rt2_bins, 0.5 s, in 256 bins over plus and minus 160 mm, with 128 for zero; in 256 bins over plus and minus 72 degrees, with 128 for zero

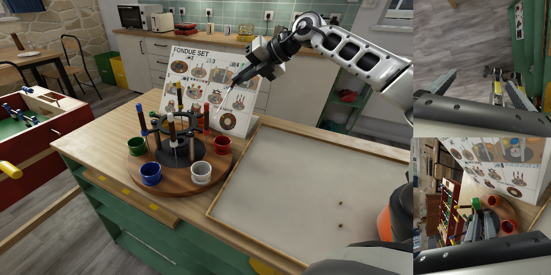R 527 -446 247, 67 34 -67, -29 -70 -65, 11. L 330 330 231, 0 0 -100, 0 -100 0, 110. Base. Head -34 37. Camera 112 -49 456, 66 -45 -61, -56 -83 0

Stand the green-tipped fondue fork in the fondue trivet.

0 179 216 163 92 112 164 255 128 128 128 128 128 128 0 128 128 128 128 128
